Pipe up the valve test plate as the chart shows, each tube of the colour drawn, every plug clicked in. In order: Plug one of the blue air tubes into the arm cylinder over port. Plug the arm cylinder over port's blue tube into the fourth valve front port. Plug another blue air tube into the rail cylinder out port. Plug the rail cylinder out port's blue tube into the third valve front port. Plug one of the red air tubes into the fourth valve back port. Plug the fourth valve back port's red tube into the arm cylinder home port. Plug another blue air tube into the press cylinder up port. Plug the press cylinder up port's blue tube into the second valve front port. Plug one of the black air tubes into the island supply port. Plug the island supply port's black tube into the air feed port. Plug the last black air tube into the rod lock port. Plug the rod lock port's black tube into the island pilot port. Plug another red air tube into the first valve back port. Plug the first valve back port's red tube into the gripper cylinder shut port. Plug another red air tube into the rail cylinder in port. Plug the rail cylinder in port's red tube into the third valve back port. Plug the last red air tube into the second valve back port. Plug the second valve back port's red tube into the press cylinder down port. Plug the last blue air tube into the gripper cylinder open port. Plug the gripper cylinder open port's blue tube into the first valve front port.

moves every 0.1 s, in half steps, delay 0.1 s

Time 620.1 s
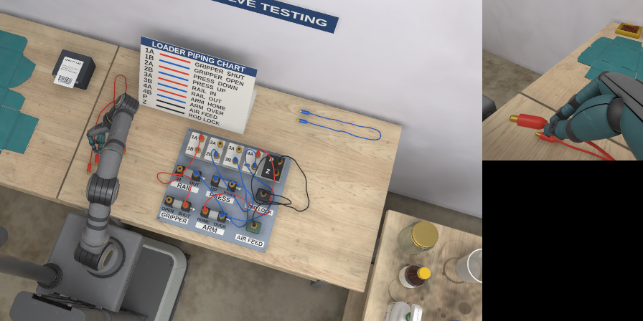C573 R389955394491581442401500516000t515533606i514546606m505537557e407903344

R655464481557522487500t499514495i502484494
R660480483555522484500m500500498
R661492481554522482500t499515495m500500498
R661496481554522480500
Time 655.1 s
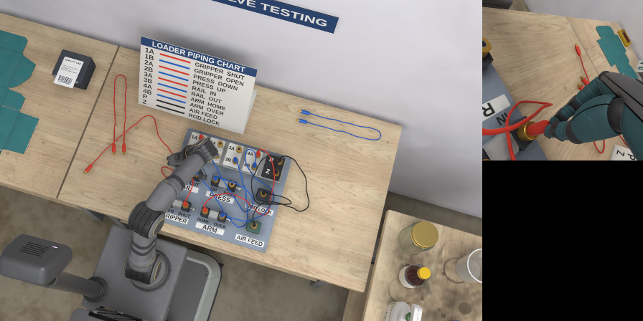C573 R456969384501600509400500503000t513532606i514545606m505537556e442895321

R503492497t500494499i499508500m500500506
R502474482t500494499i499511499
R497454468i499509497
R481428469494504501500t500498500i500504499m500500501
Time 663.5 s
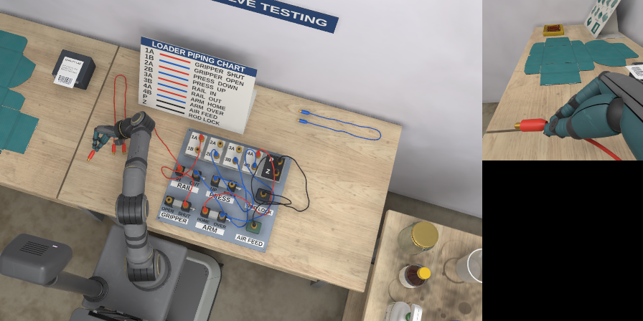C573 R387952394453568444424500565000t515534606i514546606m505537557e431899329

R659490513524512477500t499510497i502488496
R659496513522512478500t499509498i502489497
R657496513520512478500
R658498511520512478500m500500501
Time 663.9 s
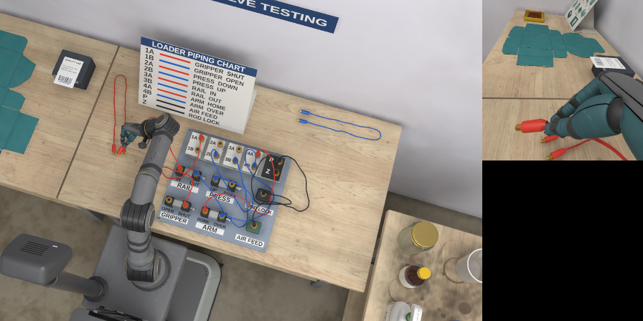C573 R415948397459582460430500571000t514535606i513548607m505537556e436896324

R658498511520510476500
R658498511520510476500t499509497e527512515
R660498511518512476500
R657498513518512476500
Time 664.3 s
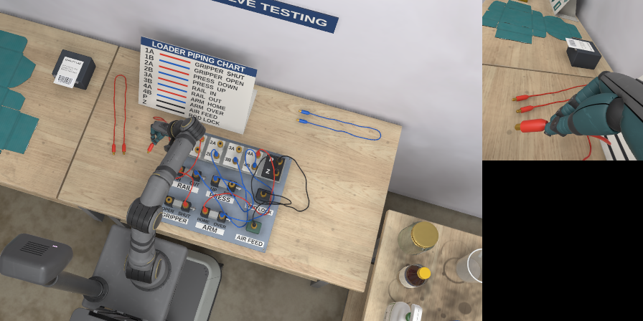C573 R441948399468591473434500575000t514535606i514547607m505537557e441897325

R657498513518512476500
R657500513518512476500
R658500511518512476500
R656500511519512474500
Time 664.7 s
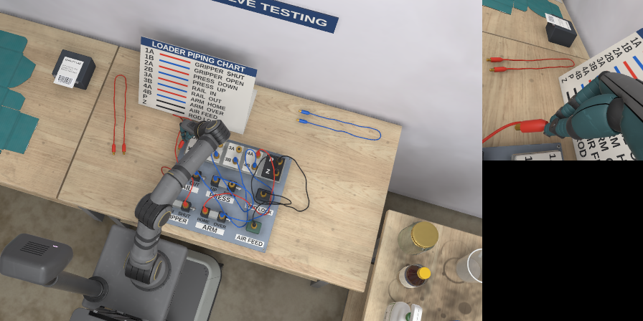C573 R463948401478596482439500579000t514534606i514546606m505537557e447901329

R656498511519512472500t499511497
R655500512520514470500i501489497
R653504512522516466500t499512496i502488496m500500499
R647514513523516464500
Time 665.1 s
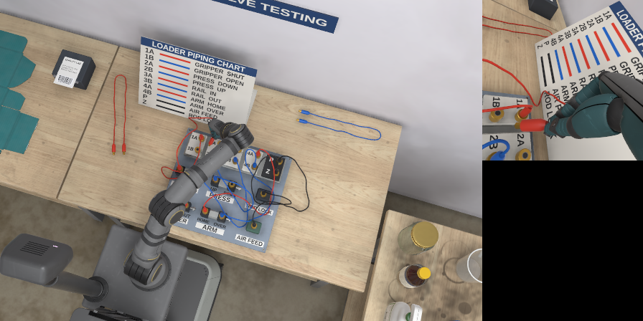C573 R489948404491599493444500583000t514534606i514547606m505537557e457907332

R613544509518514469500
R573576505511510478500m500500499
R533590502507506487500e492498506
R510582500
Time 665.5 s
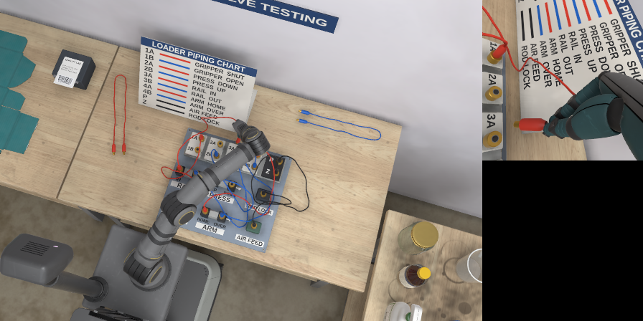C573 R513953406510599505452500588000t515533606i515546606m505537556e463912333

R502554500
Rt498511497i500491497
Rm500500501
hold
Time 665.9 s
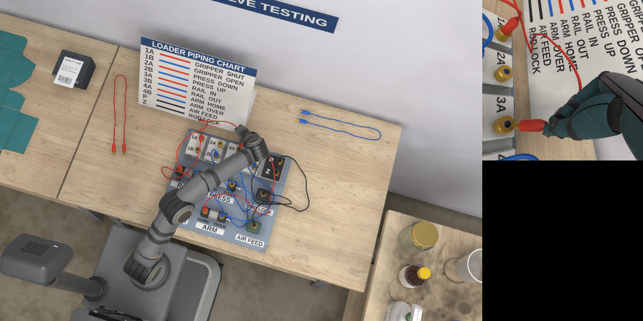C573 R514964406512599507453500588000t515533606i515545606m505537555e462912334

hold
Rm500500501
hold
hold
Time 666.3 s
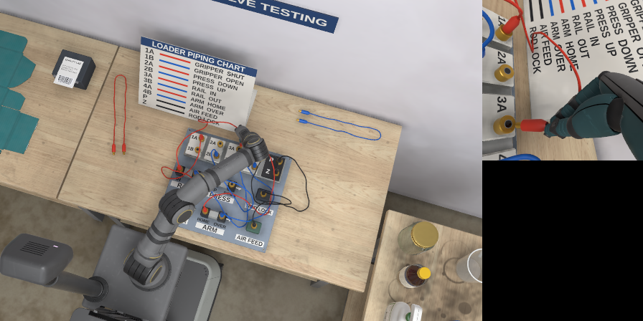C573 R514964406512599507453500588000t514534606i514546606m505537556e462912334

hold
R495498495
R492498490
R491500487
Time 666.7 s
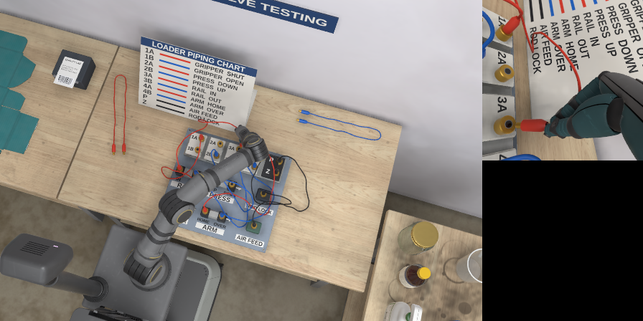C573 R514964406512599507453500588000t514534606i514546606m505537557e462911334

R494502490
R497506495
R499508498
R500508500
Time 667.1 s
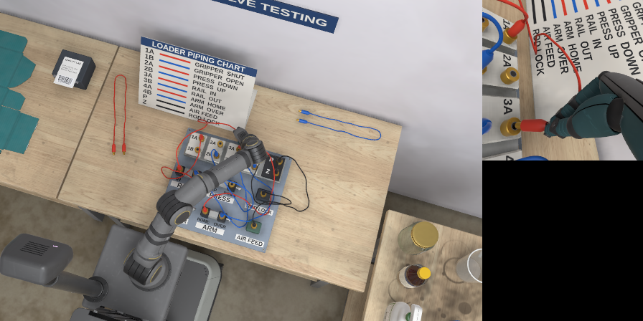C573 R513965404512599507453500588000t514534606i514546606m505537557e460909333

R500508500
R500508500
R499508498
hold
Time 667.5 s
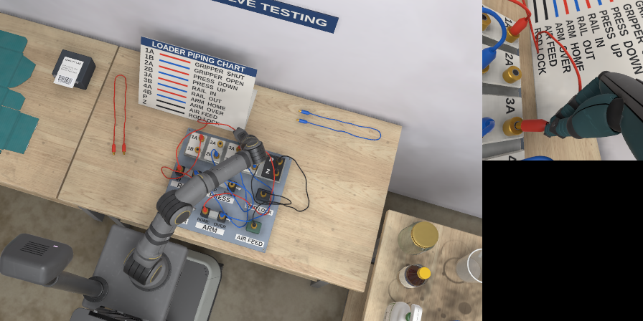C573 R513966404512599507453500588000t514534606i513546606m505537557e460910333

hold
hold
hold
R499502498498500501500i502490497
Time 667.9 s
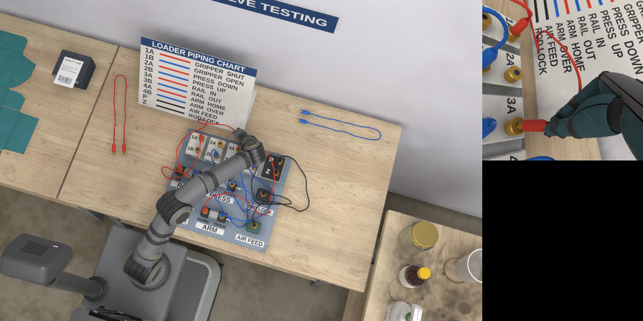C573 R513966404513599507453500588000t514534606i513546606m505537557e460909333

R495502495497500503500t500512497i502489497
R492504492497500505500m500500499
R490506491496500507500
R490506491496500507500
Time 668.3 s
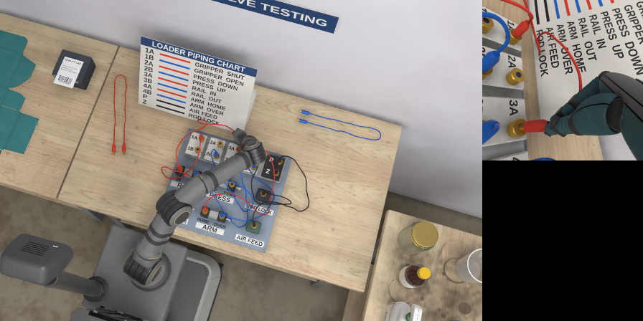C573 R512966403511599506453500588000t514535606i514547607m505537556e460909332

R492508492496500507500
hold
hold
hold
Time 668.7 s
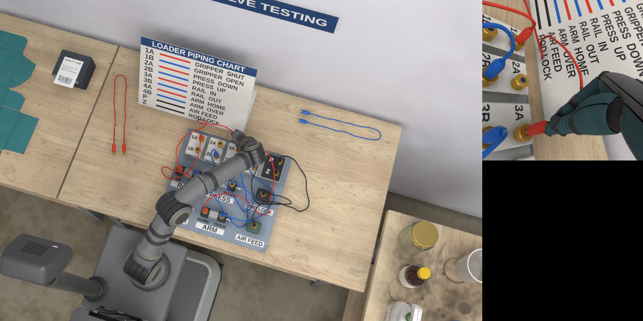C573 R510966402508600505453500588000t514535606i514547607m505537556e460909332

hold
R503510497
R503512497
R503516497
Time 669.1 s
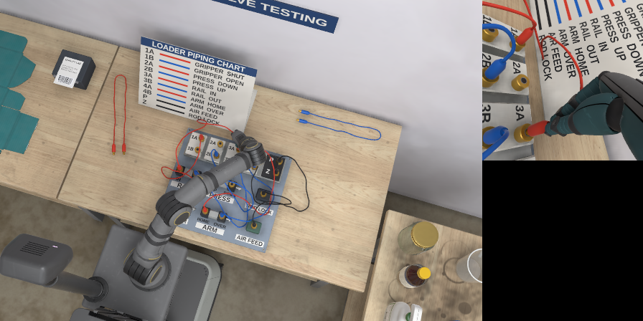C573 R510967402508600505453500588000t514535606i514547607m505537556e460909332

R502520499
R500524498
R500528498
R500530500
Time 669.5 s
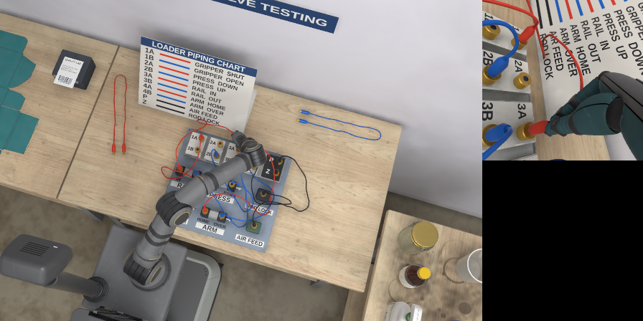C573 R510967402508600505453499588000t514535606i514547607m505537556e460909332

R502534500
hold
hold
hold
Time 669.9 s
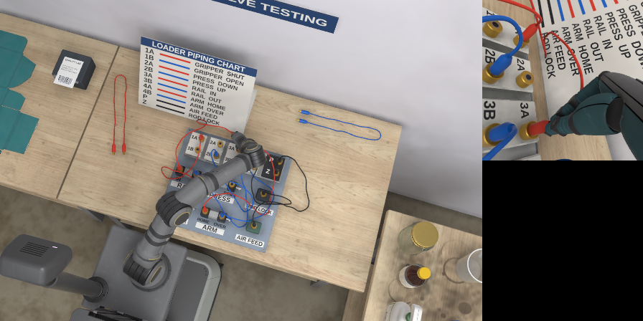C573 R510969402508600505453499588000t514535606i514547607m505537556e460909332

R502518500
R502510500t499506498i501492497m500500501
R502504500t499497499i500499499m500501503
R498496500t499501499i500496499m500500505
R487480493t499495499i500500499m500500502
R471458485500498500500t500489498i500507498m500499504
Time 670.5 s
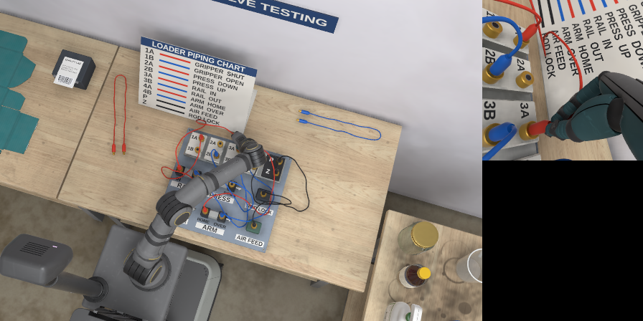C573 R510969402508600504453500588000t513534605i513548606m505537559e460909332

R451430482502494500500t500485497i500511497
R433416486502488500500t500490499i499510499m500500502
R402432499500474502500t500495501i499505501
R373460509497460503500t500500501
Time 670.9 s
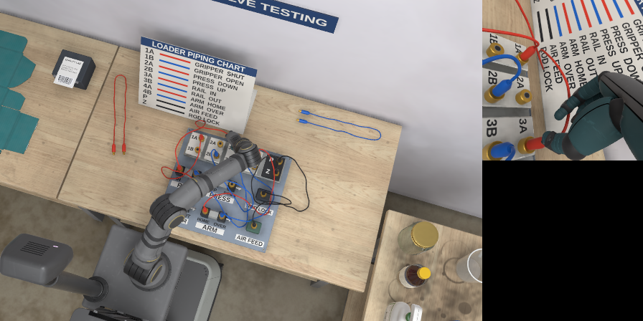C573 R504960399507600505451499587012t513522603i513556604m505536562e455903328

R348486515495452505500
R340496517495452505500
R338500517495454503500
R338500517497456503500
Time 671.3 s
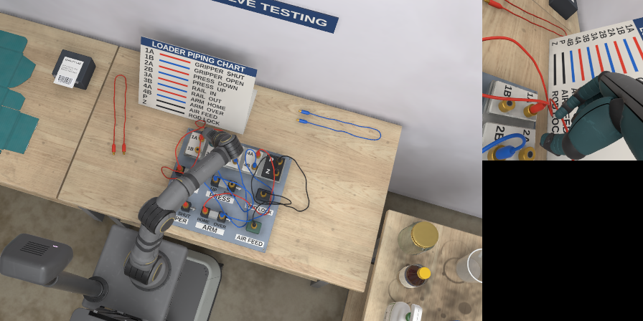C573 R482955401505600505432500574013t513522604i513557606m505537562e448898324

R338500517497456503500
R338498517495456503500
R337498519495456503500
R337498519495456503500e463502516
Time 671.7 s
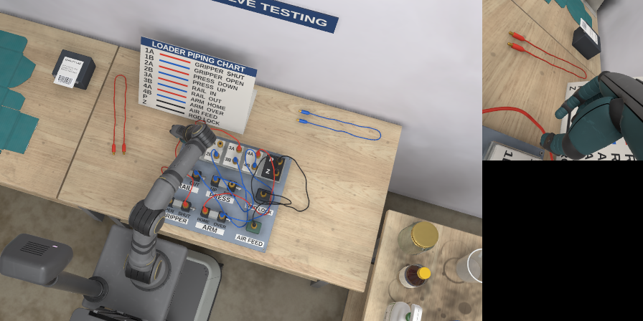C573 R459955403503600504418500557013t513522604i513557606m505537562e442896322

R337500519495456503500
R338502517495454503500
R338504517495450503500
R344514516495448503500
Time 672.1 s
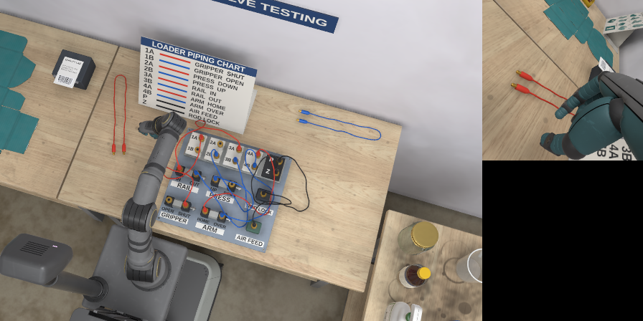C573 R429955407501600501405500532013t513522604i513557606m505537562e436897326

R367548515496448501500
R396586512496450501500
R437616507496464501500
R468624503498478501500
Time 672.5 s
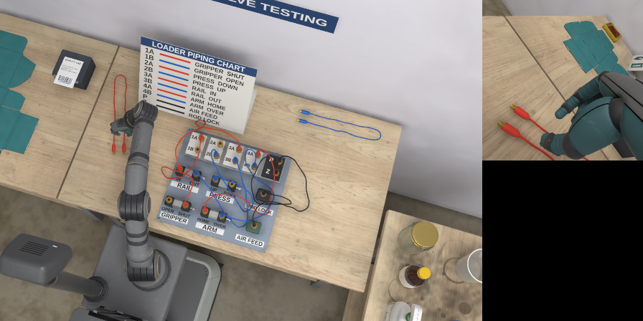C573 R406961409500600498400501504013t513522604i513557606m505537562e431902334

R490610500
R500586498
R502552499
hold
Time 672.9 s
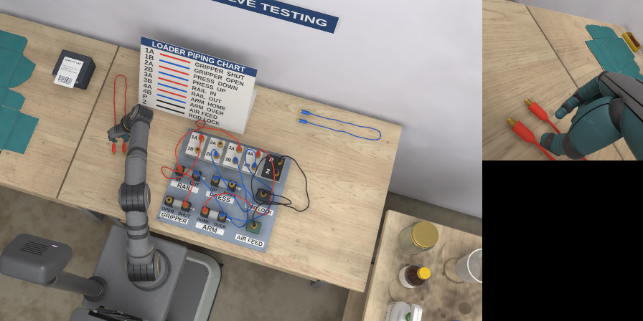C573 R402979409500600497400500494013t513522604i513557606m505537562e430908341

hold
R502500500
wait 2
R503510495502500500500
R502522490
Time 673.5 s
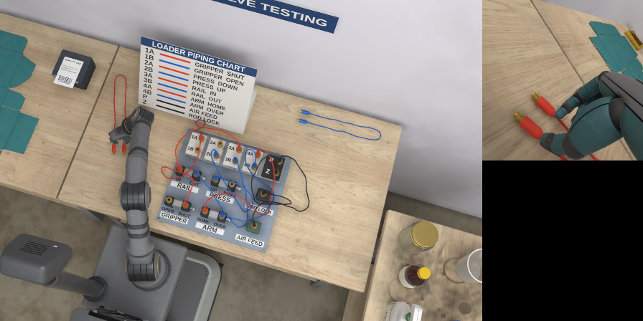C573 R402983409500600497400500495013t513522604i513557606m505537562e431909342

R504534484504500501500e495496497
R504540484
R503536486
R502526490502500499500
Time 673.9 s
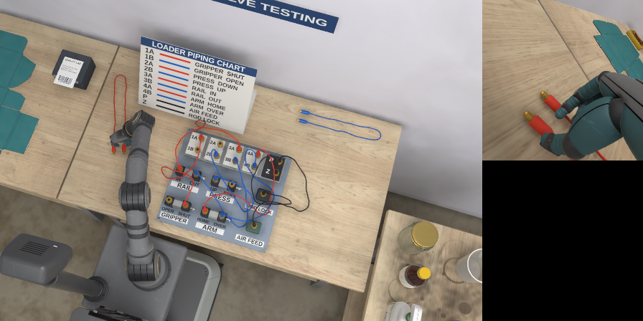C573 R402987408500600499400500494013t513522604i513557606m505537562e430908341

R501514496
R500506498
hold
Rt500502500i500497500
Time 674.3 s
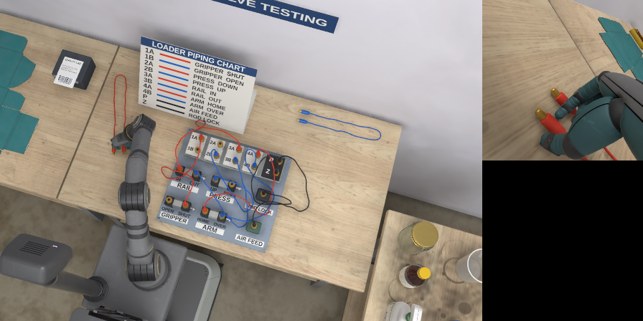C573 R402990407500600500400500494012t513522604i513557605m505537562e430908341

Rt500504500i500495500
Rt500504500i501494500
Rt500504500i501493500
Rt500504500i501493499
Ri501492499
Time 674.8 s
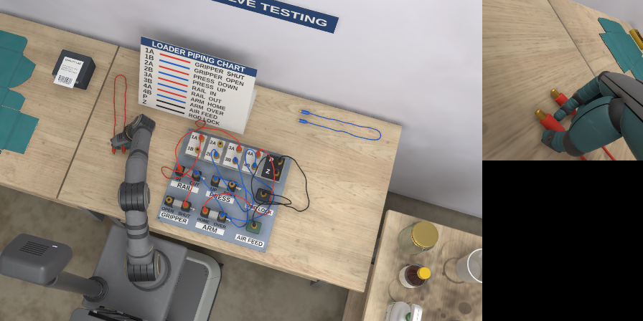C573 R402990407500600500400500494007t513526604i513554606m505537562e430908341

Rt500504500i501493499
Rt500502499i501495498
Rt500506498i501491497m500500497
hold
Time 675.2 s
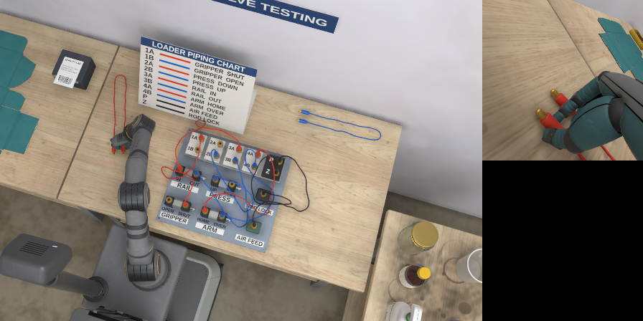C573 R402990407500600500400500494004t513527605i513550606m505537562e430908341

Rt500508498
Rt501508498m500500497
hold
Rm500500497
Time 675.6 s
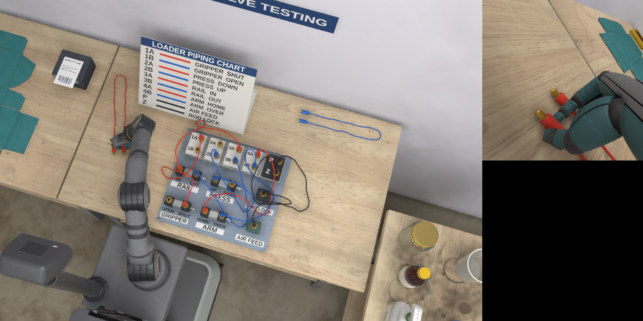C573 R402990406500600500400500494003t513528604i513550606m505537559e430908341

hold
hold
R504482501m500500498
R502460500
R497424497500506500500
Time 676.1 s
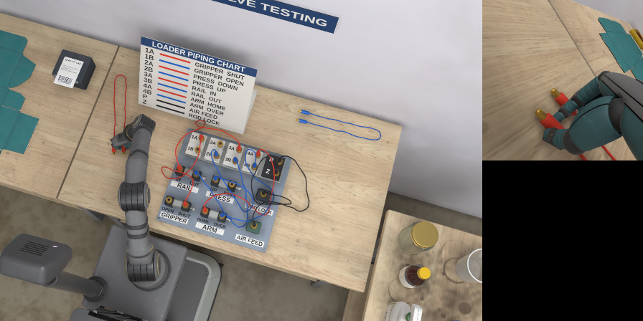C573 R402990406500600500400500494003t513528604i513550606m505537556e430908341

R485402492500514502500m500501498
R459402482500528502500
R435422470500538502500
R428452466500538500500
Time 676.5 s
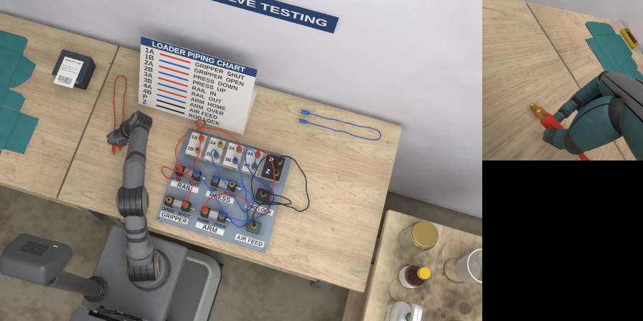C573 R400977406500600500400500501004t513528604i513550606m505538554e430903335

R439474471500530500500
R463490483500518500500
hold
hold
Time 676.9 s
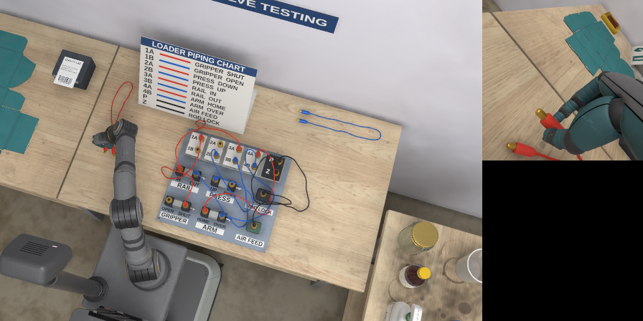C573 R390971401500600500402500519004t513528604i513550606m505538553e427897326

hold
hold
B500496500
B500484500
R502498499 B500467500
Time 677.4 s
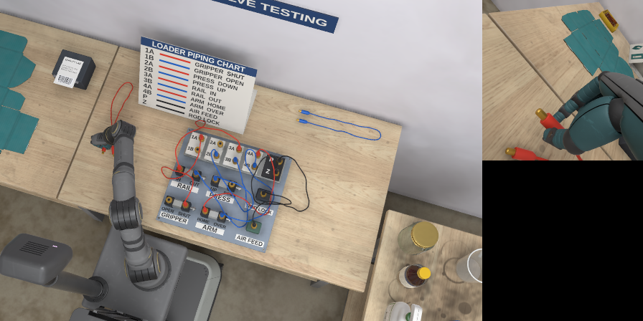C573 R389971401500600500402500520004t513528604i513550606m505538553e427897326

B500453500
B500446500
B500449500
B500459500
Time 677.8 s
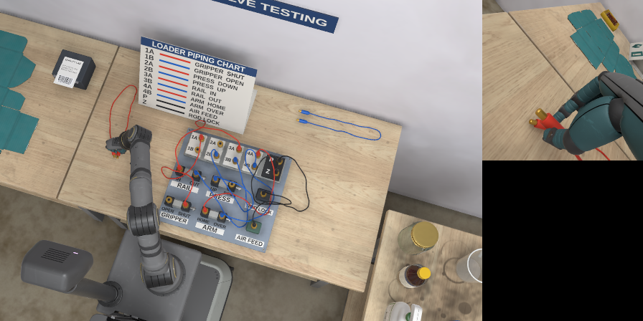C573 R402971397500600500402500520004t513528604i513550606m505538553e443897321

B500476500
hold
hold
R498500501
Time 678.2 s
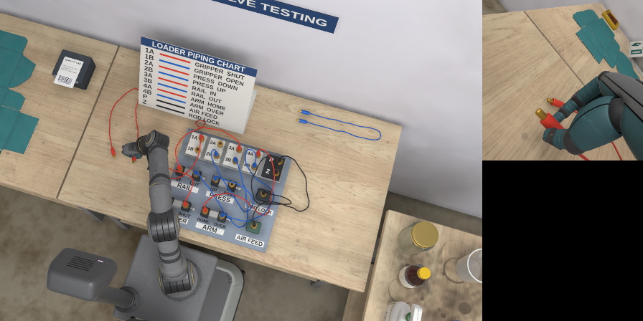C573 R416971392500600500402500520004t513528604i513550606m505538553e453897317

hold
hold
hold
hold
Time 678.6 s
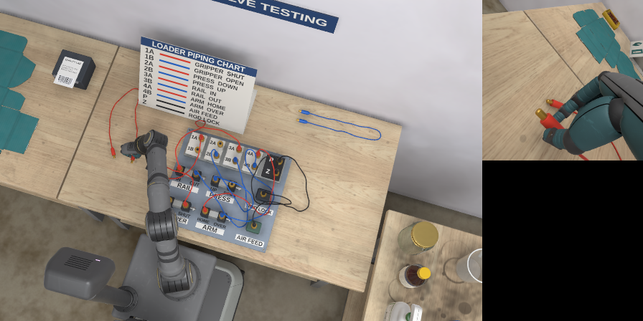C573 R415971392500600500402500520004t513528604i513550606m505538553e453897318

R495480497500504500500
R483466492500510500500
R452472478500520500500
R422496465500532500500
R404534456500542500500
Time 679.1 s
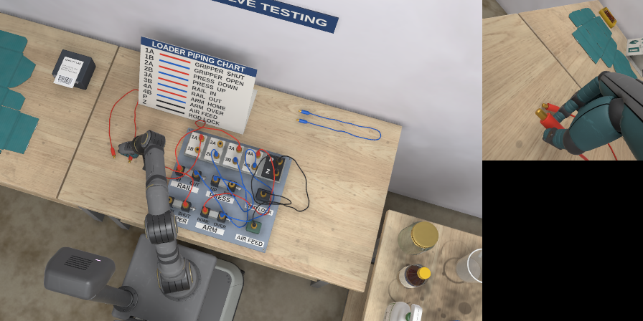C573 R413967391500600500403500524004t513528604i513550606m505538553e453896315

R404562456500546500500
R430590467500538500500
R461602481500526502500
R489596493
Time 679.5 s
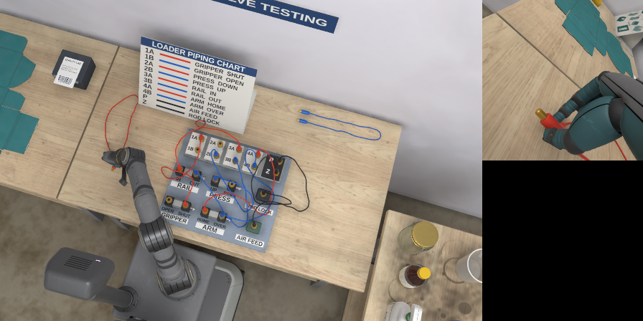C573 R398975385500600500411500546004t513528604i513550606m505538553e449894310

R500578498
R504548501
R502524500
hold
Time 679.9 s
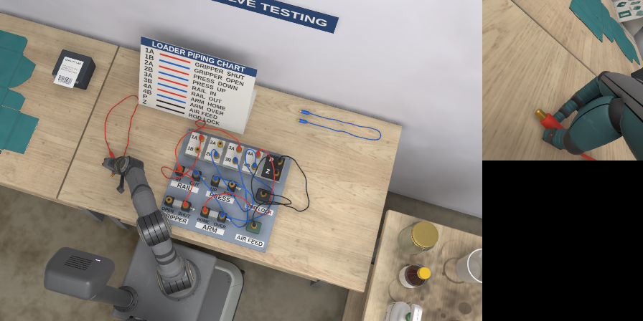C573 R396989384500600499414500551004t513528604i513550606m505538553e448897316

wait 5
R504498501
hold
hold
R502498500t501504499i500496499
Rt501500500i500499500
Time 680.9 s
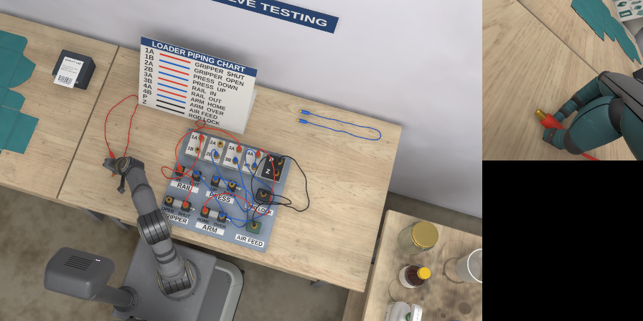C573 R396990384500600500414500551004t513528604i513550606m505538553e448897316

Rt500499500i500501500
Rt500498500i500501500
Rt500498500i500502500
Rt500497500i500503500
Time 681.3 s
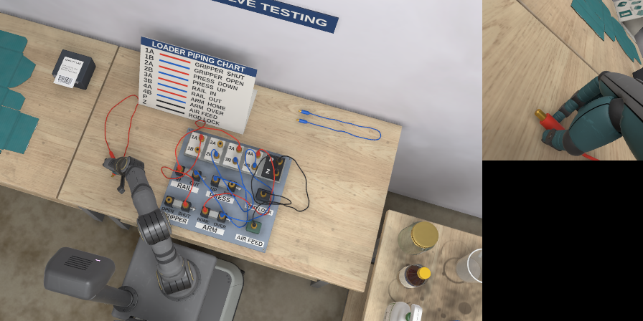C573 R396990384500600500414500551007t513526604i513551606m505538553e448897316

Rt500496500i500506500m500499503
Rt500497500m500500504
Ri500503500m500499506
Rm500500504
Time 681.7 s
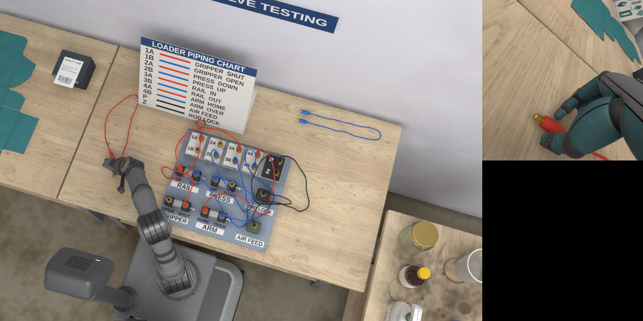C573 R396990384500600500414500551012t513522605i513557606m505538556e448897316

Rm500500502
R502498500m500500502
hold
R502496500
R502482500m500500502
R502460500
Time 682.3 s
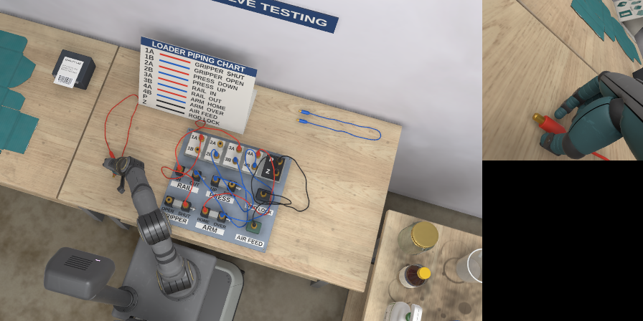C573 R396990384500600500414500551013t513522604i513557606m506537560e448897316

R503434503493500504500
R506416510479500511500
R516416520462500522500t500502500i500497499
R524430537447500531500t500505499i500493498
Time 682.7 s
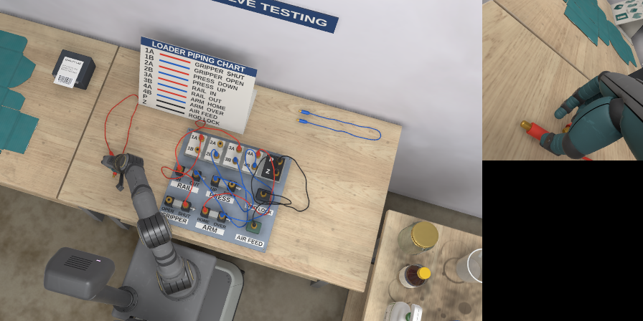C573 R396983384498600498414500551013t513522604i513557606m506537562e448895313

R532454547438500537500t500502500i500496500
R536476556433500539500t500502500i500499500
R537494558431500541500t500505499i500496499m500500499
R537504558431500541500t500499500i500499500m500500501
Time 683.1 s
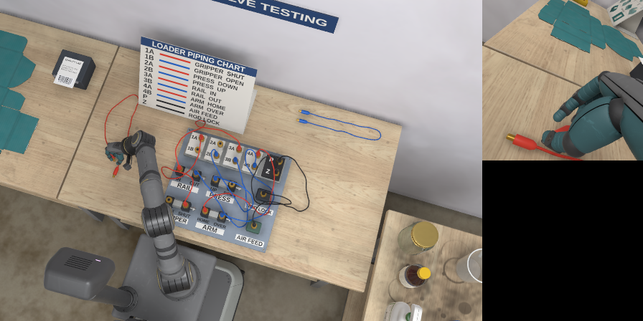C573 R399972390480592466414500551008t513525604i513552605m506537562e450901324

R533520549435500540500t500503499i500496499m500500499
R526540537442500537500t500499501i500502501m500500501
R517558523456502529500t500503500i500499500m499500500
R509564513473502518500t500499501i500503501m500500501e506582545
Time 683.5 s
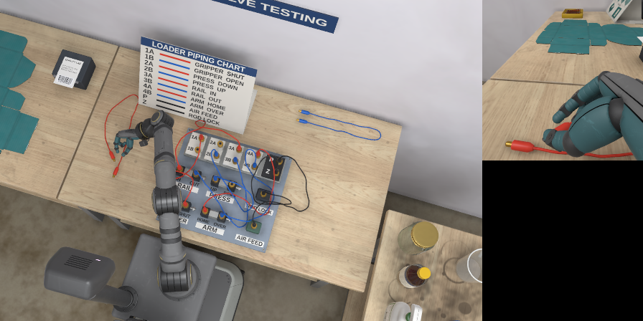C573 R404974397463568436414501551004t513527604i513550605m506537562e454920342

R505554505
R502534500495500503500
hold
hold
